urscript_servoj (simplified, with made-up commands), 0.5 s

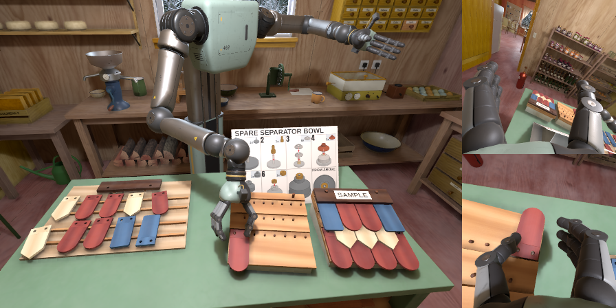R joints 8 30 -11 93 3 -75 128, 596 -458 110, 41 -44 -80, -51 -84 20, 60, tips 0 -40 145, 23 37 147, 0 38 147, -23 42 147. L joints 51 86 -54 124 -2 -4 -166, 627 265 541, 84 -54 -7, -50 -81 30, 126, tips 0 76 145, 23 -74 147, 0 -74 147, -23 -74 147. Torso joints 897. Base. Camera 903 -771 654, -60 59 -54, 70 72 0
right: servoj([0.1310, 0.5244, -0.1902, 1.6200, 0.0554, -1.3106, 2.2425])
right: rq_move(133)
right: set_thumb([0.000, -0.040, 0.145])
right: set_index([0.023, 0.037, 0.147])
right: set_middle([0.000, 0.038, 0.147])
right: set_ring([-0.023, 0.042, 0.147])
left: servoj([0.8857, 1.4960, -0.9488, 2.1556, -0.0370, -0.0775, -2.9036])
left: rq_move(0)
left: set_thumb([0.000, 0.076, 0.145])
left: set_index([0.023, -0.074, 0.147])
left: set_middle([0.000, -0.074, 0.147])
left: set_ring([-0.023, -0.074, 0.147])
set_torso([0.897])
set_base([0.000, 0.000, 0.0000])

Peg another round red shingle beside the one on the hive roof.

right: servoj([-0.2539, 0.4084, 0.2484, 1.9255, -0.2270, -1.1551, 2.1944])
right: rq_move(129)
right: set_thumb([0.000, -0.041, 0.145])
right: set_index([0.023, 0.038, 0.147])
right: set_middle([0.000, 0.039, 0.147])
right: set_ring([-0.023, 0.039, 0.147])
left: servoj([0.8859, 1.4932, -0.9489, 2.1529, -0.0388, -0.0778, -2.9044])
set_base([0.000, 0.000, 0.0006])
